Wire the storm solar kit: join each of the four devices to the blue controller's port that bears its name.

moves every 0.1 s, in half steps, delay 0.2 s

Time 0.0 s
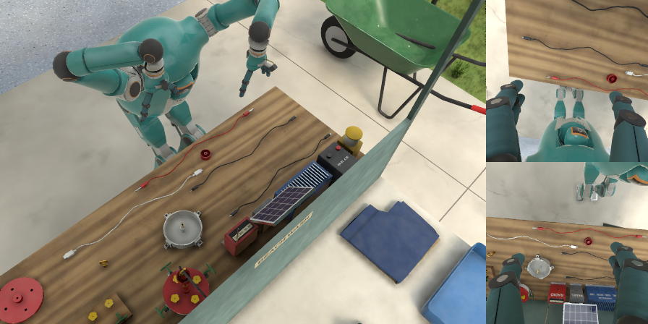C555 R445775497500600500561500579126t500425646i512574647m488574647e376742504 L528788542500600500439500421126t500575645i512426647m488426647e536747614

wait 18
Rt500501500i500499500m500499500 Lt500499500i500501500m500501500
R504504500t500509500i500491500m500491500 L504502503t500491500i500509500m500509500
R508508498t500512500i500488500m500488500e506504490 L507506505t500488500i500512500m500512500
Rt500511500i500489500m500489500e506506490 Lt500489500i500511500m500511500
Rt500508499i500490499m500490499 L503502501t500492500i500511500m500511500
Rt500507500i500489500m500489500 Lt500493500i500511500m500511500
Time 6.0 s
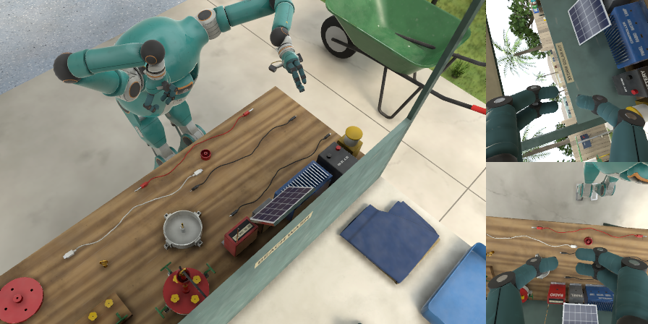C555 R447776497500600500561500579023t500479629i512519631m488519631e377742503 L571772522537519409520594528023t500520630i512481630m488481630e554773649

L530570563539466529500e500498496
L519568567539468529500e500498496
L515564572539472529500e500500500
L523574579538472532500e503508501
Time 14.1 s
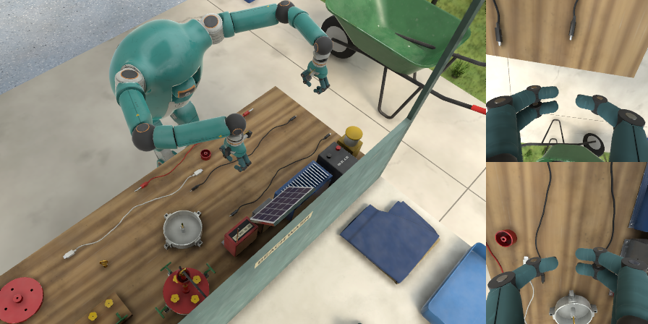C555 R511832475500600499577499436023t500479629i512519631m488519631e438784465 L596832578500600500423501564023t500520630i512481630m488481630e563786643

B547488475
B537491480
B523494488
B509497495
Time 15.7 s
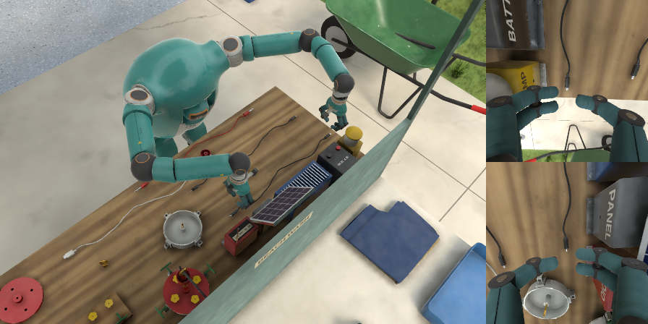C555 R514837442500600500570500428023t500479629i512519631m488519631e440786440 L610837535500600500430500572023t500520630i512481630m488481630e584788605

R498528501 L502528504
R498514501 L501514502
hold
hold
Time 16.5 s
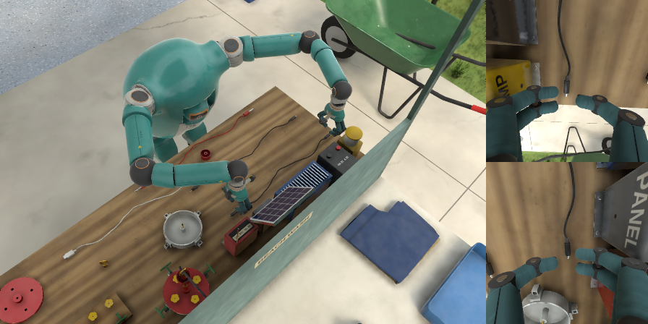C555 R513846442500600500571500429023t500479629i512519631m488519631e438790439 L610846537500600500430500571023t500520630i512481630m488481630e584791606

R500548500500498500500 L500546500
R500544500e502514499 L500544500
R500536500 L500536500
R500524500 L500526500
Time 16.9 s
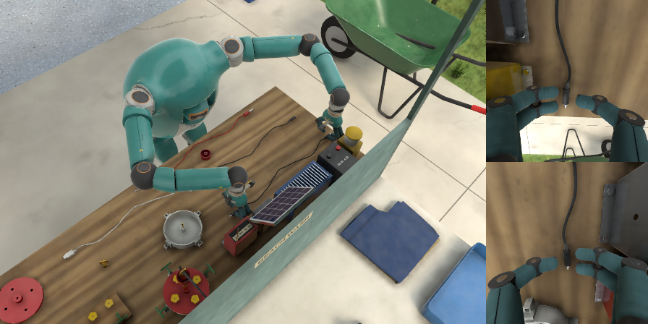C555 R513857442500600500571500430023t500479629i512519631m488519631e438795438 L610856537500600500429499570023t500520630i512481630m488481630e585794606

R500518500 L500520500
R500510500
hold
L500504500
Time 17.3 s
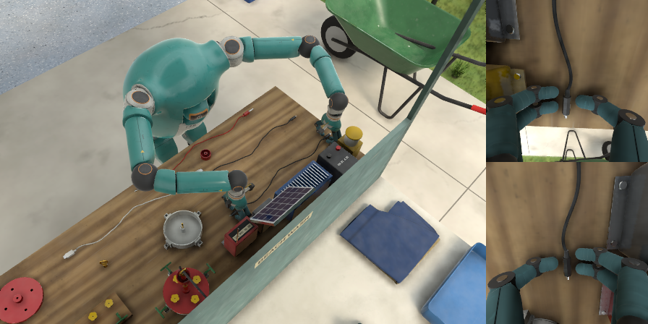C555 R513861442500600500571500430023t500479629i512519631m488519630e439797438 L610861536500600500429500570023t500520629i512481630m488481630e585797606

hold
Rt500505500i500496500m500496500 Lt500496500i500504500m500504500
Rt500506500i500495500m500495500 Lt500495500
Ri500495500 Li500504500m500504500
Rt500503500i500495500m500495500 Lt500497501i500504501m500504501
Rt500502500i500495500m500496500 Lt500498501i500504501m500504501
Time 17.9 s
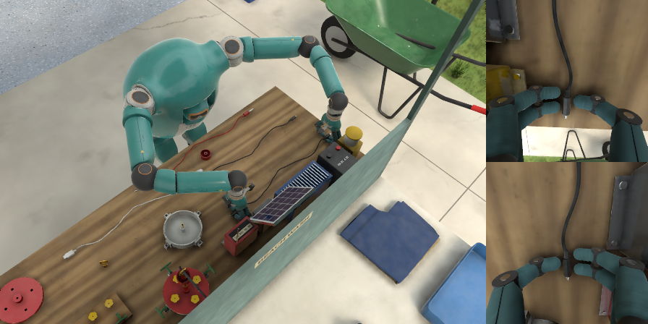C555 R513861442500600500571500430015t500484629i512516631m488516630e439797438 L610861536500600500429500571016t500517629i512484630m488484630e585797606

Rt500502500i500495500m500496500 Lt500497501i500504501m500504501
Rt500503500i500495500m500496500 Lt500497500i500505500m500505500
Rt500498500i500495500m500500501 Lt500496500i500505500m500505500
Rt500502499i500498499m500498499 Lt500502500i500505500m500499500
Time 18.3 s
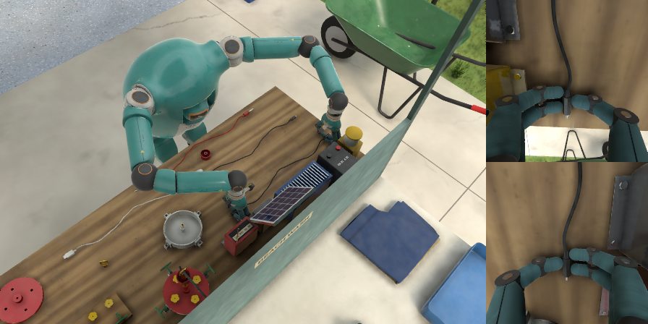C555 R513861443500600500571500430008t500486629i512511631m488512630e439797438 L610861536500600500429500571009t500514630i512488631m488488631e585797606

Rt500508495i500494496m500493496 Lt500497498i500502499m500502499
Rt500515490i500490493m500489493 Lt500490493i500508495m500509495
Rt500516490i500489493m500488493 Lt500483489i500512492m500514492
Ri500487493m500487493 Lt500483489i500513492m500514492
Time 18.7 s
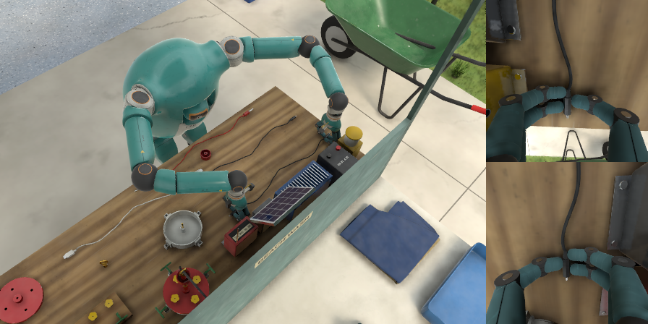C555 R513862442500600500571500430006t500487628i512509630m488510630e439797438 L610861536500600500429500570007t500514629i512491630m488489630e585797606

R500494500 L498496501
R500486500t500515491 L498488501
R503474501i500487492m500486493 L499476498m500514492
R504468503 L496468497e498482501
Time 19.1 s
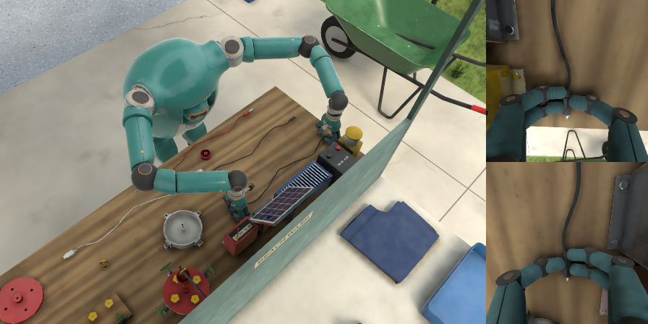C555 R513861443500600500571500430004t500488628i512508630m488510630e439797438 L610861537500600500429500571004t500511628i512491630m488490630e585797606

R506462506 L494462494e497476499
R507462508 L493462492e498484496
R507476505 L495474496
R504494503
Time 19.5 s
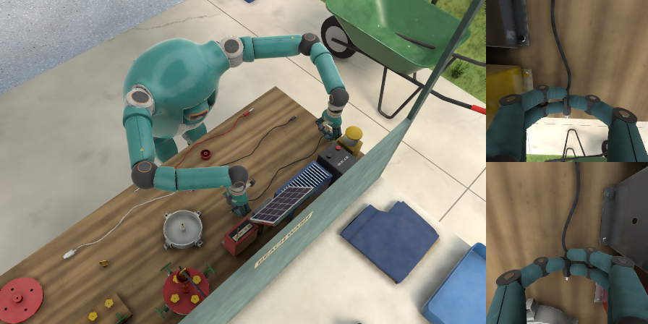C555 R514855443500600500571500430004t500489628i512508630m488510630e439794439 L609855536500600500429500571004t500511628i512491630m488490630e585794606

hold
hold
R498480501 L500478500
R499458503500498500500 L501458502498502501500
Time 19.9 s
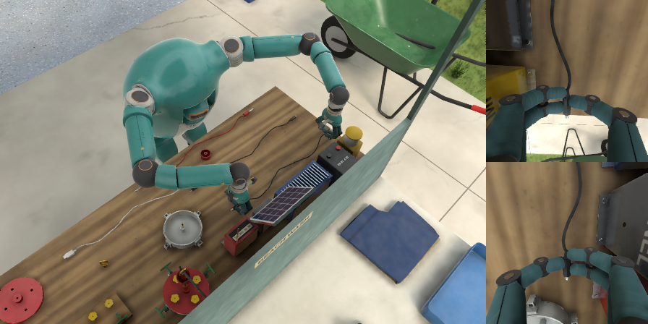C555 R515852444500600500571500430004t500489628i512508630m488510630e440792439 L609852535500600500429500571004t500511628i512491630m488490630e585793606

R501450502500486500500 L501450502498516501500
R501454502500472500500 L499454503500530500500
R501456502500466500500 L498456501501536497500
R500456504500464500500 L501456502501536497500
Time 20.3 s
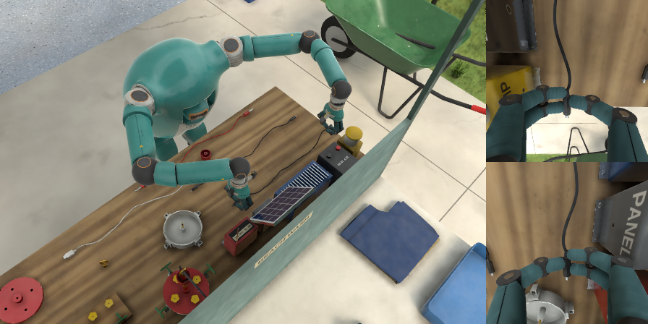C555 R515843444500600500576500435004t500489628i512508630m488510630e440790439 L609843536499600500435500576004t500511628i512491630m488490630e584790606

R501456506500464500500 L499456503500536500500
R503458505500464500500e506476506 L499456503500536500500
R504458507500464500500 L499458503502536499500
R501456511498466501500 L498458505502536499500
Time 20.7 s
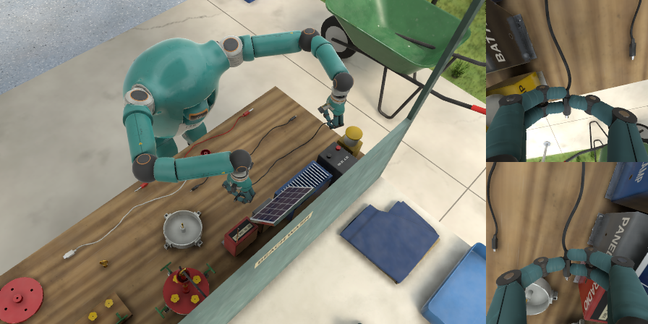C555 R515834445500600500591500458004t500489628i512508630m488510630e441786440 L608833536500600500458500591004t500511628i512491630m488490630e584787606

R503458514498466501500 L499460510500536500500
R504460520500464500500 L500460516500538500500
R507468528500464500500 L499466523500538500500
R506476536500464500500 L499474528500536500500
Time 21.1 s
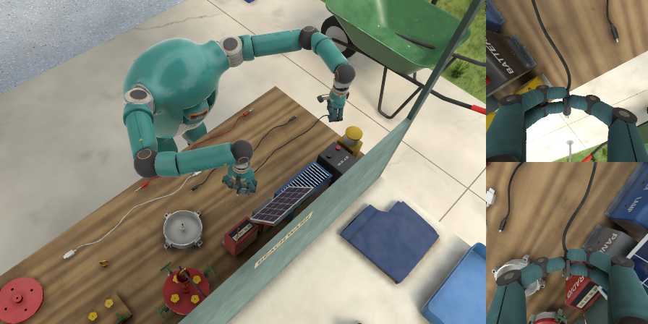C555 R516825447500600500599500483004t500489628i512508630m488510630e442782442 L608824538501600500484500599004t500511628i512491630m488490630e583785605

R511486544500466500500 L500486532500536500500e492488532
R514496550500466500500 L500498532500536500500
R522512547500464500500 L498512526499536498500
R529524544500464500500 L499526514499536498500
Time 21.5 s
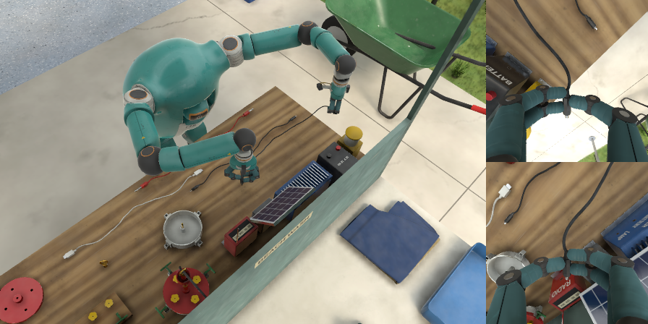C555 R518820456500600500600500510004t500489628i512508630m488510630e446780443 L608820544501600500512500599004t500511628i512491630m488490630e582782610

R534536536500466500500e534512511 L498534501500536500500
R537538530500466500500 L499538489500536500500
R538538523502464499500 L498540483500536500500
R537540518502464499500 L495540478500536500500
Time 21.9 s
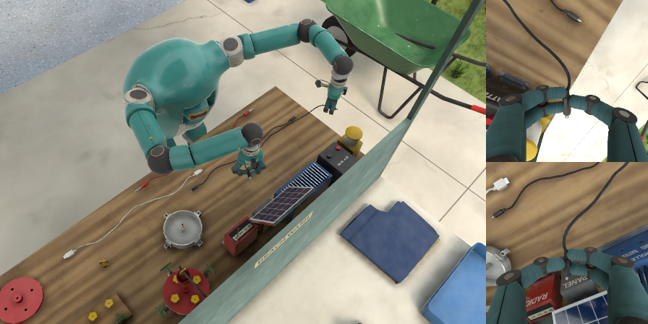C555 R524826465499600500593501536004t500489628i512508630m488510630e452782445 L608825546501600499539501592004t500511628i512491630m488490630e582784615

R537542514499466498500 L495540475500536500500
R535542513499466498500 L497540474499536498500
R535542510499468498500 L498542476499534498500
R534544508500472500500 L500542475499530498500
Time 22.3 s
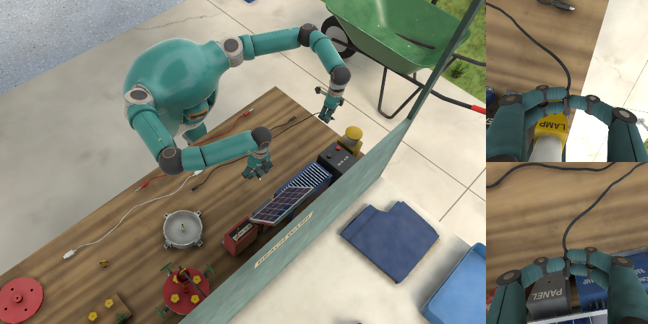C555 R531833468499600501582500557004t500489628i512508630m488510630e460787448 L607833542501600499560500580004t500511628i512491630m488490630e583787612

R532546505500484500500 L505546477500516500500
R530548501 L507546480e504510482
R521538500 L508538486e502506487
R513526499 L508526493e502510495
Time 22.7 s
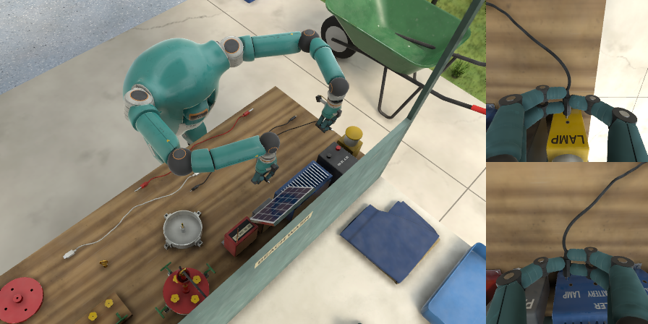C555 R539844470499600501569500572004t500489628i512508630m488510630e467792452 L607844536501600498575500566004t500511628i512491630m488490630e584791608

R506514499 L504514498
hold
hold
hold
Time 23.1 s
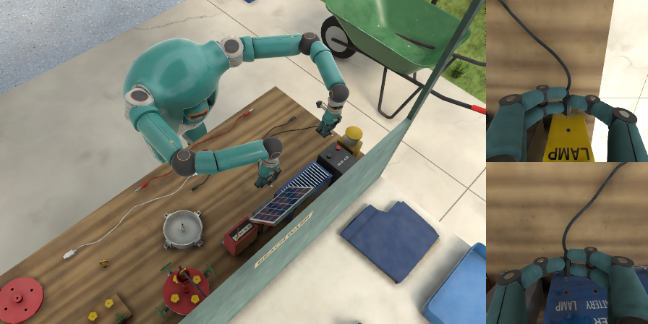C555 R542849470500600501570500572004t500489628i512508630m488510630e470796453 L609849535501600498575500566004t500511628i512491630m488490630e585793606

R516508480 L521508484500502500500
R530516463497498499500 L539516467
R527516467 L534516470
R517506481 L518506483
R509500491 L509500491499500498500
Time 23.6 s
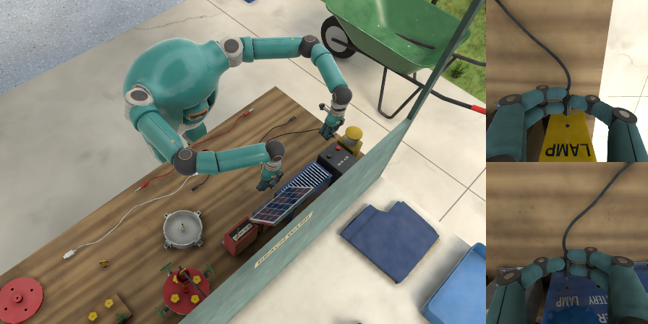C555 R545851466500600500569500572004t500489628i512508630m488510630e472796455 L613850531501600498575500566004t500511628i512491630m488490630e585795602

R508500493 L508500493
R509500491 L509500491
R509500491 L509500491
R505500493
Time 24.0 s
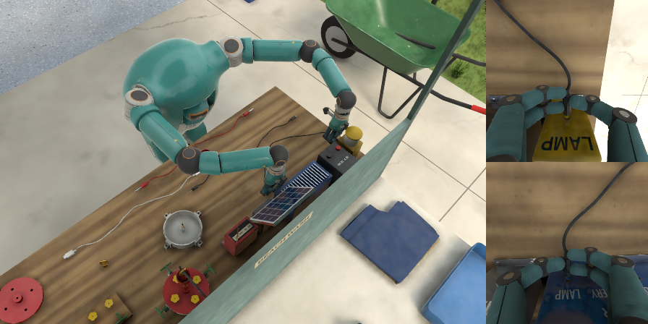C555 R548852463500600500569500572004t500489628i512508630m488510630e474797456 L616851529502600498576500566004t500511628i512491630m488490630e585796598

hold
L504500495
hold
R504500495
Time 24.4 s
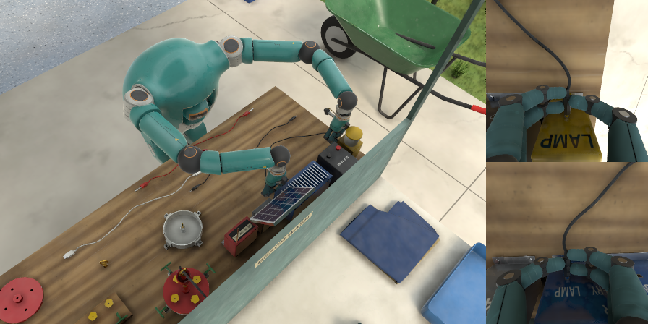C555 R549852462500600500569500573004t500489628i512508630m488510630e474797457 L616851528502600498576500566004t500511628i512491630m488490630e585796597

R510500490 L509500491
R514500483 L514500483
R516500480 L518500479
R519502476 L520500478
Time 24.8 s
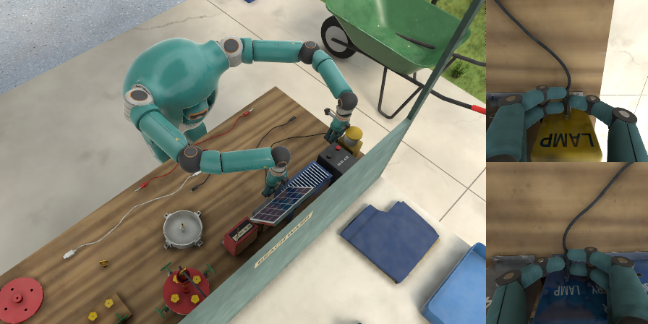C555 R549852462500600500569500573004t500489628i512508630m488510630e475797458 L617851527501600498575500566004t500511628i512491630m488490630e585796596

R519502476 L515500482
hold
Rt500516490i500486492
R514502483
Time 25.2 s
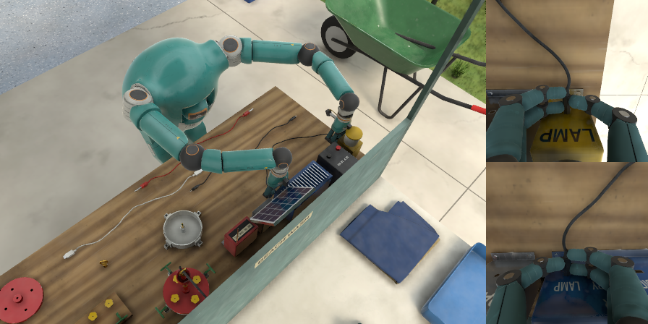C555 R550851461500600500568500573004t500488628i512508630m488510631e477797459 L618851526501600499575500566004t500511628i512491630m488490630e585797593

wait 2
R505502493e496490497 L506500494
R498502501 L498500501
R496502502m500485491 L496502502
L498500501
hold
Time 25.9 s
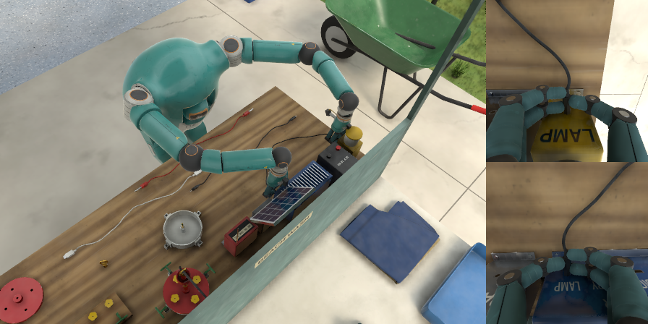C555 R550851461500600499569500573004t500489629i512508630m488510631e475796458 L618851526502600498575500566004t500511628i512491630m488490630e585796595

hold
hold
R498502501 L498500501
L496500502
hold
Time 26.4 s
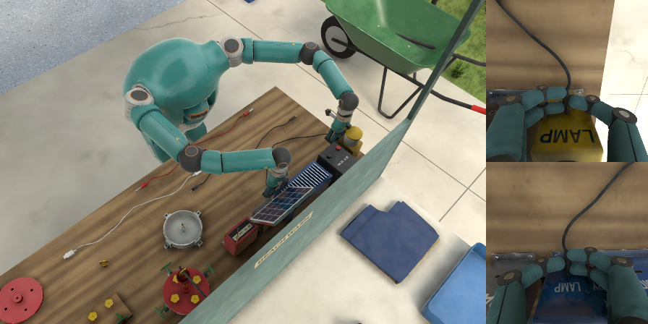C555 R550851461500600499569500572003t500489628i512508630m488510631e475796458 L618851527502600498575500566004t500511628i512491630m488490630e585796595

hold
L500500500
hold
hold
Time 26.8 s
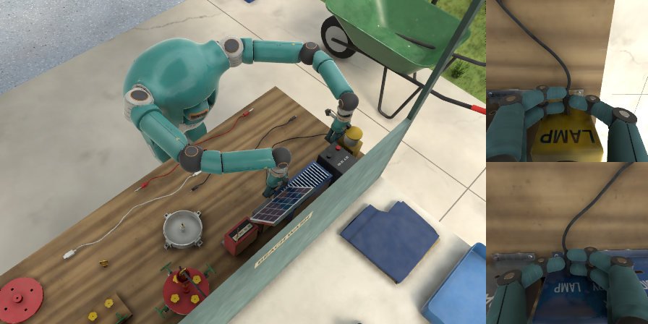C555 R550852461500600499569500572003t500489629i512508630m488510631e475796458 L618851527502600498575500566004t500511628i512491630m488490630e585796595

hold
Rt500515490i500487492m500486492 Lt500486490m500514492
Rt500508494i500494495m500493495 Lt500492495i500506496m500507496
Rt500498499i500504499m500502499 Lt500502499i500497499m500498499
Rt500493501i500509500m500506500 Lt500507501i500492500m500493500
Rt500493501i500509500m500507500 L498500501t500507501i500492501m500493500
Rt500494502i500507501m500506500 Lt500506501
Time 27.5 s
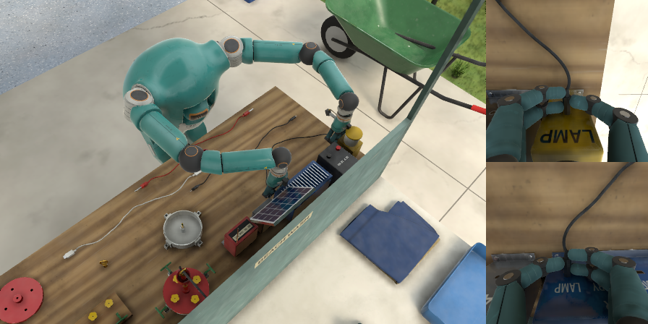C555 R550852461500600499569500572007t500487628i512510630m488512630e475796458 L618851527502600498575500566007t500513628i512489630m488488630e585796595

Rt500498501i500502501m500503500 Lt500502501
Rm500501500 Li500499500m500500501
R498492501t500501500m500499500 L498492501m500501500
R494474506 L495476507
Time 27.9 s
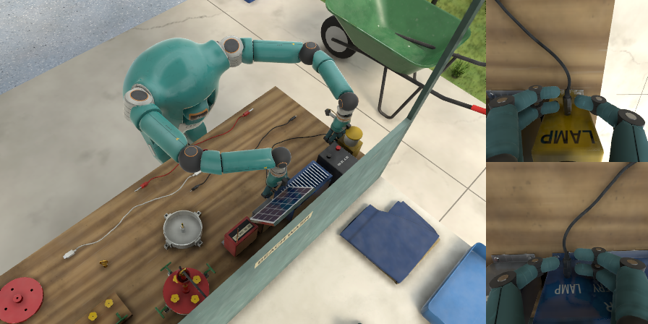C555 R549852461500600499569500572020t500481630i512518631m488518630e475796458 L617851527502600498576500566019t500519629i512483631m488482630e585796595

R485454510500502500500 L489460513500498500500
R469444515500508500500 L480454518500490500500
R457444517501516502500 L473454522500480500500
R454454516503526501500 L475462521500472500500
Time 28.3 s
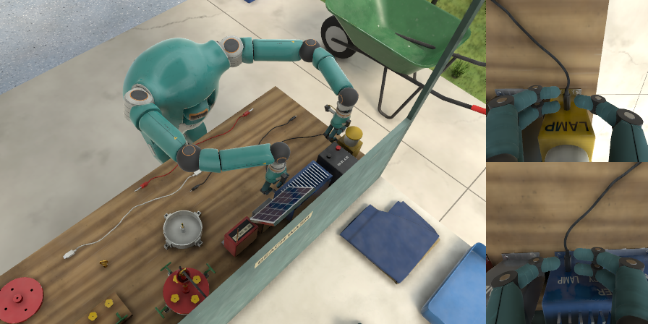C555 R548847462500600499569500572018t500482630i512517631m488517630e474794457 L616847528502600498575500566019t500518630i512483630m488483631e585794597

R458466514502534499500 L479470521501468502500
R456476511501536502500 L477476520501466502500
R452482508501536502500e463480479 L475480521501464502500
R449486507501536502500 L473484522501466502500
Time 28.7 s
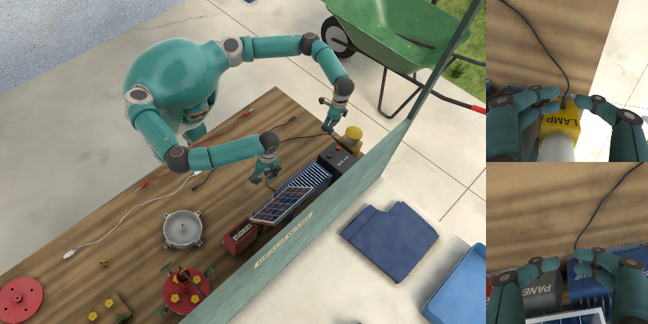C555 R537836466500600499583500555018t500482630i512517631m488517630e466789451 L610838533502600499559500581019t500518630i512483630m488483631e585791603

R448490506503536501500 L469486522501466502500
R447496504503538501500 L469490522501466502500
R448498501501538502500 L470494524500464500500
R448500501501536502500 L468496525500464500500e493488529
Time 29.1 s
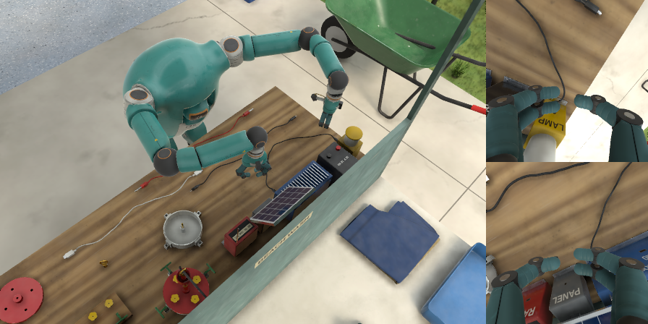C555 R526833467500600500595500531018t500482630i512517631m488517630e457786446 L604834538502600499535500594019t500518630i512483630m488483631e584788608

R447500504501536502500 L467498523501466502500e492486527
R446502502500536500500 L469500522501466502500
R447504500501536502500 L469502522501466502500
R448502501501538502500 L467500523501466502500
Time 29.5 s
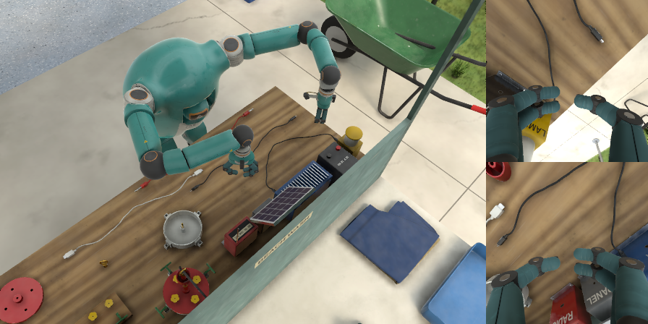C555 R515833468500600500600500503018t500482630i512517631m488517630e447785442 L597833543502600500510500600019t500518630i512483630m488483631e582786615

R446504502501538502500 L467502523501464502500
R448504501502536499500 L467504523498464501500
R448502501502536499500 L469506522498466501500
R446502502501536502500 L469506522501466502500
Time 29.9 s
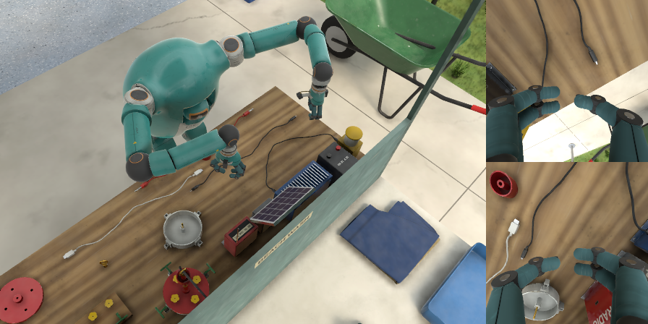C555 R503834468500600500597500475018t500482630i512517631m488517630e436784440 L590834548501600500483500599019t500518630i512483630m488483631e581784620

R448506501501536502500 L469506522501464502500
R448508501501536502500 L469508522500464500500
R448510501501536502500 L469510522500466500500
R449516503500536500500 L470512521501466502500
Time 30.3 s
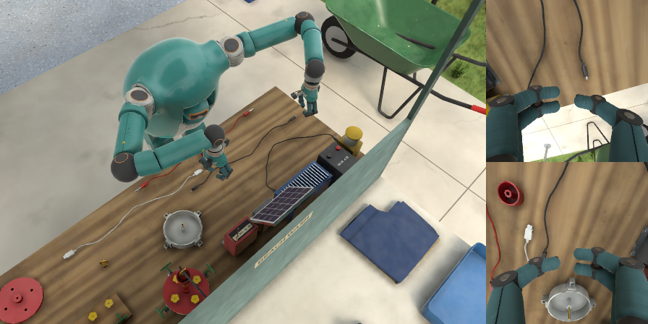C555 R491835469500600500586500450018t500482630i512517631m488517630e425783438 L583835553501600500458500591019t500518630i512483630m488483631e579783626

R452522504500534500500e450492505 L472518520499468503500
R458528503501526502500 L474526519498474501500
R465528503501516502500 L477528517500482500500
R473524501500506500500 L483524511
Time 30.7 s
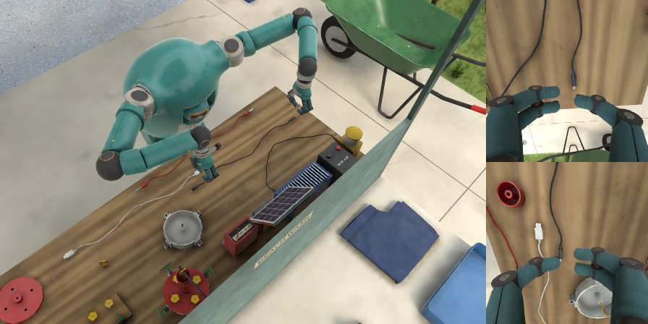C555 R480839469500600500571500429018t500482630i512517631m488517630e413782439 L576839557500600500437500578019t500518630i512483630m488483631e576782631

R482518501 L490516508501498502500
L496508505
L498502501500500500500
hold
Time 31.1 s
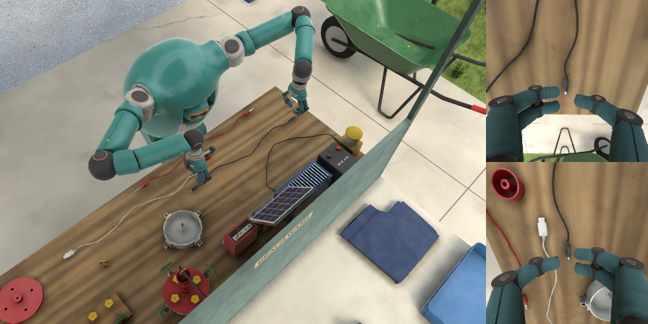C555 R475843470500600500567500426018t500482630i512517631m488517630e407783439 L573843559500600500433500574019t500518630i512483630m488483631e575782634

hold
hold
hold
L503500496
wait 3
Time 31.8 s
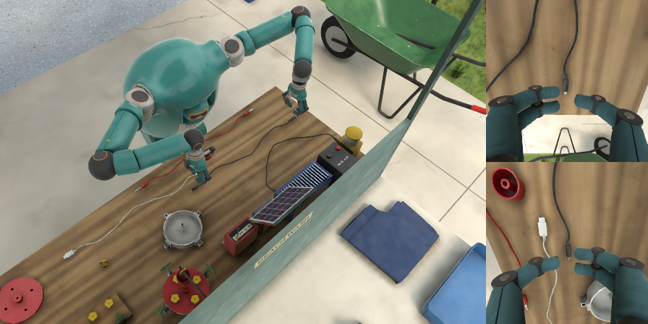C555 R475844470500600500567500426018t500482630i512517631m488517630e407783439 L573843559500600500433500574019t500518630i512483630m488483631e575782634

R497520495t500497500i500503500m500503501 L503520501t500502500i500498500m500497500
R492540490500498500500 L503542501500498500500
R492554490t500498500m500502500 L500556500
R496558493500498500500 L500556500499498498500m500499500
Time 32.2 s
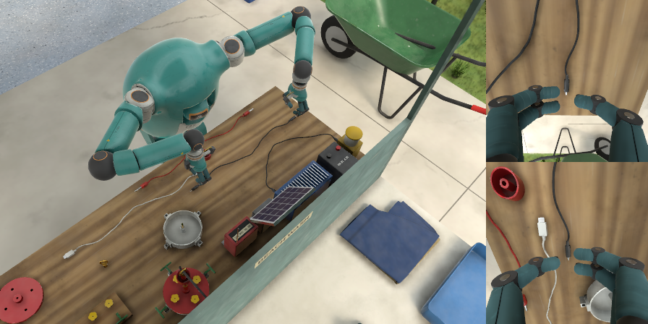C555 R475845470500600500568500426019t500482630i512517631m488517631e407784439 L574844559500600500433500574019t500519630i512482630m488483631e575782634

R498552496 L500552500
R499542498 L500542500
R499532498 L500532500
R500522500 L500522500
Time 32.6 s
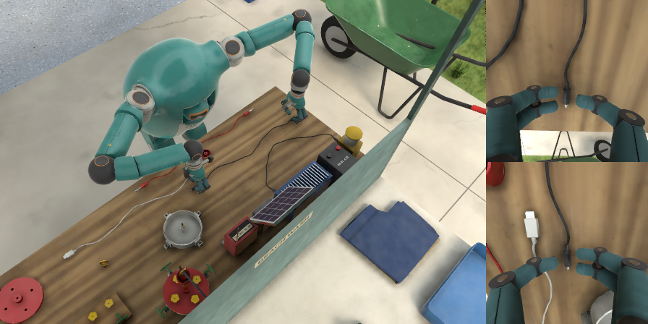C555 R474857468500600501569501427023t500479630i512520631m488519631e406789438 L574856559500600500431500573023t500520630i512481631m488480631e576785633

R500512500
hold
hold
Rt500506500i500495500m500495500 Lt500495500i500505500m500505500
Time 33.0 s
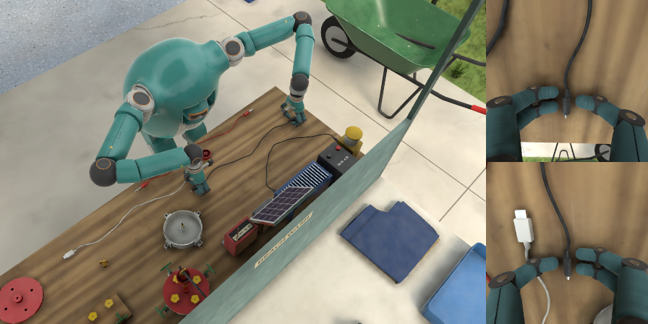C555 R474861468500600500569500427023t500480629i512520631m488519630e406791438 L574861559501600500432500573023t500520629i512481630m488481630e577787632

hold
Ri500495500
Rt500503500i500495500m500496500 Lt500497500i500505500m500505500
Ri500495501m500496501
Rt500502501m500496501 Lt500498500i500504500m500504500
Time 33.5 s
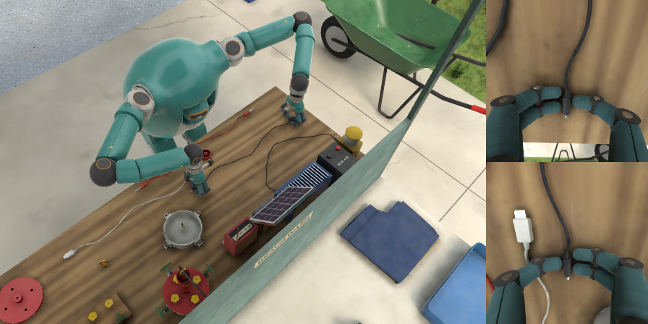C555 R474861468500600500569500427013t500485629i512515630m488515630e407791438 L574861559501600500432500573014t500516629i512485630m488485630e577787632

Rt500503501i500495501m500496501 Lt500497501i500504501m500504501
Rt500498500i500495500m500501500 Lt500502501i500504501m500500501
Rt500499500i500499500m500499500 Li500502500m500499500
Rt500506496i500496497m500495497 Lt500494496i500505497m500505497
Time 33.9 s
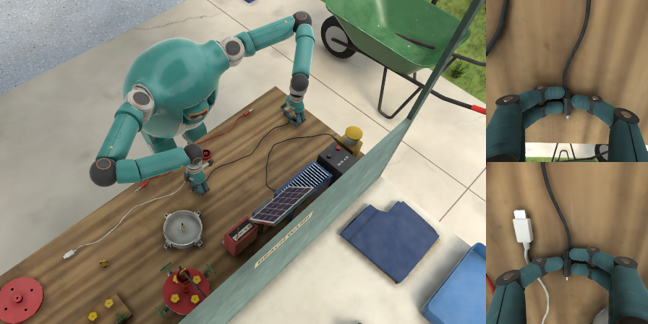C555 R474861468500600500569500427008t500486629i512511631m488512630e407791438 L574861559501600500432500573009t500514629i512489630m488488630e577787632

Rt500513492i500492494m500490494 L501504502t500487492i500509494m500511494
Rt500517489i500488492m500487492 Lt500482489i500513492m500515492
R498498501i500487492m500487493 L500498500
R500490500t500515491i500487493 L500492500
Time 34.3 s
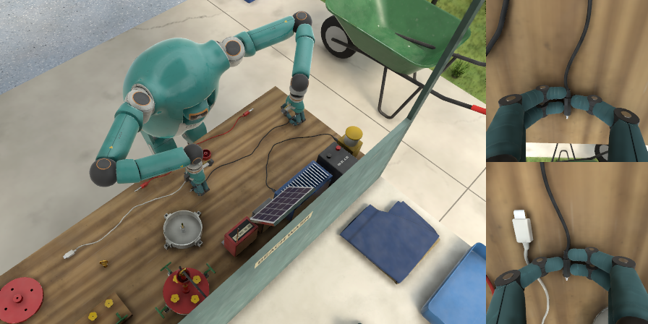C555 R474862468500600500569500427006t500487629i512509630m488511630e407791438 L574861559501600500432500573006t500513628i512491630m488489630e577787632

R503480501 L500480500
R504472503m500486493 L499470498
R503464505t500515490 L495464496e497486499
R507460508 L492462493e498484496
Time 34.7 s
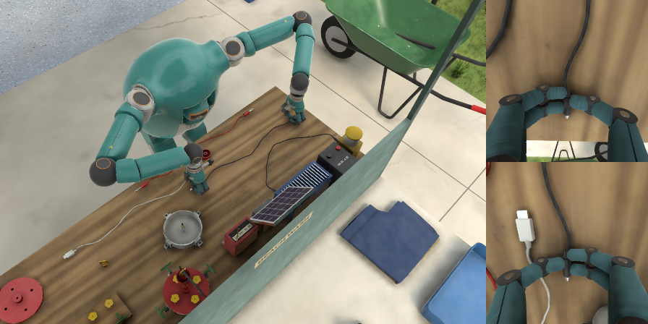C555 R474860468500600500569500427004t500489628i512509630m488511630e406791438 L574859559501600500432500573004t500511628i512491629m488490630e577786632

R507468508 L493470495
R505486504 L496486497
hold
hold
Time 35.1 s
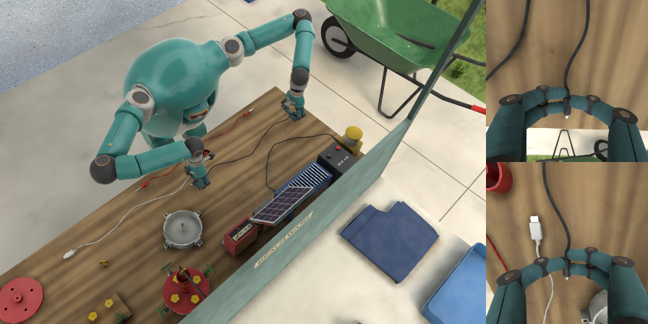C555 R475852470500600500569500427004t500489628i512509630m488510630e408788438 L573852558501600500432501573004t500511628i512491630m488490630e576784632

hold
R502480499 L502480499
R501458497500498500500 L503460496500502500500
R503446496500488500500 L503446496500512500500
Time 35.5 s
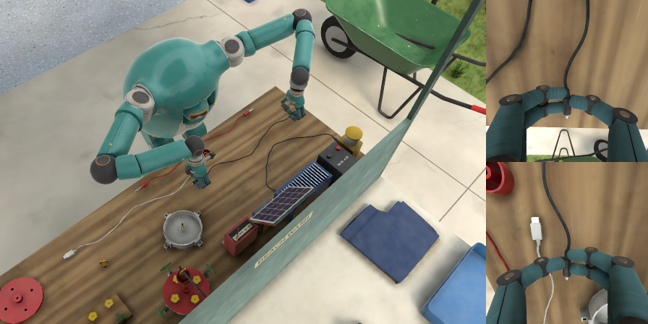C555 R475851470500600500569500427004t500489628i512509630m488510630e408788438 L573851558500600500432500573004t500511628i512491630m488490630e576784632

R503444496500478500500e498476505 L501444497501522502500
R503444496500470500500e498476505 L501444497500530500500
R503446496500466500500e500480504 L503446496500534500500
R506446494500464500500e506482503 L503446494500534500500
